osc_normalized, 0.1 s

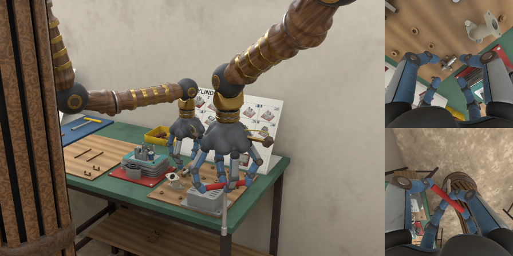R 314 -353 238, 0 0 -100, -91 42 0, 103, tips 0 -61 178, 14 0 178, 0 61 178, -13 0 178. L 575 111 61, 0 0 -100, -94 -35 0, 75, tips 0 48 179, 46 0 179, 0 -46 179, -46 0 179. Base. Camera -441 -1088 807, 61 70 -36, 75 -66 0

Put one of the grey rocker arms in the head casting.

[0.000, 0.000, 0.000, 0.000, 0.000, 0.000, 0.10, 0.000, 0.000, 0.000, 0.000, 0.000, 0.000, 0.000, 0.000, 0.000, 0.000, 0.000, 0.000, 0.002, 0.003, -0.010, 0.000, 0.000, 0.000, 0.25, 0.000, -0.009, -0.003, 0.029, 0.000, 0.006, 0.000, -0.020, 0.001, -0.025, 0.000, 0.006, 0.000, 0.000, 0.000]
